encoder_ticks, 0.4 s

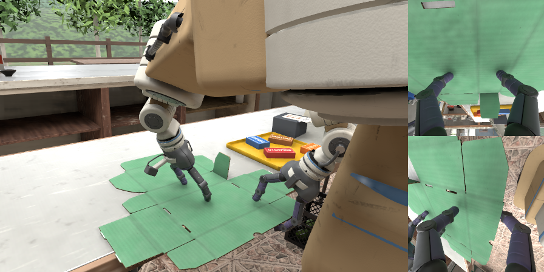R joints 85 4 -122 122 -68 -53 28, 328 -90 807, 49 18 -86, -87 6 -48, 65, tips 0 -41 146, 0 40 147. L joints 81 -13 -117 23 -50 36 -40, 499 -1 818, -1 -43 -90, 100 -2 0, 83, tips 0 48 146, 0 -52 146. Torso joints 496. Base. Camera -18 402 1183, 73 -60 -32, -63 -78 4
3019,2092,659,3433,1269,1449,2364,65,0,-41,146,0,40,147,2971,1899,721,2307,1475,2460,1591,83,0,48,146,0,-52,146,496,0,0,2048

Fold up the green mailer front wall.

3124,2068,674,3498,1237,1524,2458,65,0,-41,146,0,41,147,2956,1893,704,2296,1490,2462,1599,69,0,55,146,0,-41,148,496,0,0,2048
